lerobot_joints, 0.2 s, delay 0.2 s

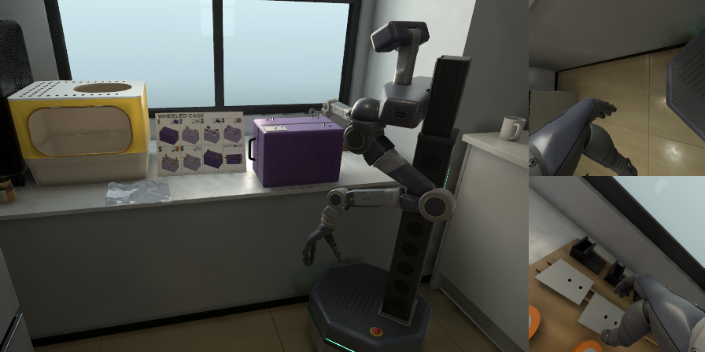R joints 51 66 -33 31 23 -56 10, 585 -656 726, 0 0 -100, 73 -69 0, 68, tips 15 5 125, 24 88 125, 6 88 126, -10 40 66, -21 39 59. L joints -13 -57 17 129 0 -63 -1, 127 305 596, -44 26 -86, -90 -4 44, 96, tips 15 12 123, 21 -106 124, 4 -106 125, -13 -107 122, -28 -104 102. Torso joints 421. Base. Camera -208 1329 1392, 46 -79 -41, -86 -51 3
{"right_j1.pos": 50.9, "right_j2.pos": 66.1, "right_j3.pos": -33.1, "right_j4.pos": 30.5, "right_j5.pos": 23.5, "right_j6.pos": -55.6, "right_j7.pos": 10.4, "right_grip.pos": 71, "right_thumb_x.pos": 14.8, "right_thumb_y.pos": 5.3, "right_thumb_z.pos": 124.6, "right_index_x.pos": 23.9, "right_index_y.pos": 88.2, "right_index_z.pos": 125.5, "right_middle_x.pos": 6.3, "right_middle_y.pos": 87.9, "right_middle_z.pos": 125.7, "right_ring_x.pos": -9.7, "right_ring_y.pos": 40.2, "right_ring_z.pos": 66.0, "right_little_x.pos": -21.3, "right_little_y.pos": 38.9, "right_little_z.pos": 59.3, "left_j1.pos": -13.4, "left_j2.pos": -57.3, "left_j3.pos": 17.1, "left_j4.pos": 129.0, "left_j5.pos": 0.1, "left_j6.pos": -62.9, "left_j7.pos": -0.8, "left_grip.pos": 100, "left_thumb_x.pos": 15.1, "left_thumb_y.pos": 12.1, "left_thumb_z.pos": 123.1, "left_index_x.pos": 21.1, "left_index_y.pos": -105.7, "left_index_z.pos": 124.2, "left_middle_x.pos": 4.0, "left_middle_y.pos": -106.2, "left_middle_z.pos": 125.3, "left_ring_x.pos": -12.5, "left_ring_y.pos": -106.9, "left_ring_z.pos": 121.6, "left_little_x.pos": -28.1, "left_little_y.pos": -104.4, "left_little_z.pos": 102.2, "t1.pos": 420.8, "forward.pos": 0.0, "left.pos": 0.0, "turn_left.pos": 0.0}

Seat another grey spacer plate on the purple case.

{"right_j1.pos": 50.3, "right_j2.pos": 65.2, "right_j3.pos": -33.0, "right_j4.pos": 28.5, "right_j5.pos": 23.2, "right_j6.pos": -53.0, "right_j7.pos": 10.2, "right_grip.pos": 70, "right_thumb_x.pos": 14.9, "right_thumb_y.pos": 5.4, "right_thumb_z.pos": 124.6, "right_index_x.pos": 23.8, "right_index_y.pos": 88.3, "right_index_z.pos": 125.4, "right_middle_x.pos": 6.2, "right_middle_y.pos": 88.0, "right_middle_z.pos": 125.6, "right_ring_x.pos": -9.8, "right_ring_y.pos": 40.2, "right_ring_z.pos": 65.9, "right_little_x.pos": -21.1, "right_little_y.pos": 38.9, "right_little_z.pos": 59.3, "left_j1.pos": -13.4, "left_j2.pos": -57.3, "left_j3.pos": 17.1, "left_j4.pos": 129.0, "left_j5.pos": 0.1, "left_j6.pos": -62.8, "left_j7.pos": -0.8, "left_grip.pos": 100, "left_thumb_x.pos": 15.1, "left_thumb_y.pos": 12.1, "left_thumb_z.pos": 123.1, "left_index_x.pos": 21.1, "left_index_y.pos": -105.7, "left_index_z.pos": 124.2, "left_middle_x.pos": 4.0, "left_middle_y.pos": -106.2, "left_middle_z.pos": 125.3, "left_ring_x.pos": -12.5, "left_ring_y.pos": -106.9, "left_ring_z.pos": 121.6, "left_little_x.pos": -28.1, "left_little_y.pos": -104.4, "left_little_z.pos": 102.2, "t1.pos": 420.8, "forward.pos": -0.1, "left.pos": 0.0, "turn_left.pos": 0.0}
